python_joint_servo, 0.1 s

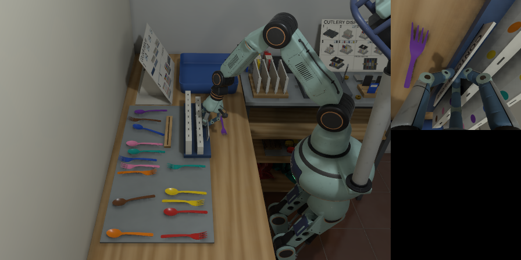R joints 30 33 110 30 22 -58, 458 -228 901, 24 2 -97, 97 3 24, 4, tips 0 -11 147, 8 5 146, -8 5 146. Torso joints 303. Base. Camera 530 1086 1973, -1 -76 -65, -100 0 2
arm.servo_j([0.516, 0.583, 1.924, 0.516, 0.385, -1.010])
arm.gripper.move(0.004)
arm.move_thumb(0.000, -0.011, 0.147)
arm.move_index(0.008, 0.005, 0.146)
arm.move_middle(-0.008, 0.005, 0.146)
torso.move(0.303)
base.move(0.000, 0.000, 0.000)

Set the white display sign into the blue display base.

arm.servo_j([0.516, 0.577, 1.924, 0.510, 0.391, -1.003])
arm.gripper.move(0.000)
arm.move_thumb(0.000, -0.008, 0.145)
arm.move_index(0.007, 0.003, 0.145)
arm.move_middle(-0.006, 0.003, 0.145)
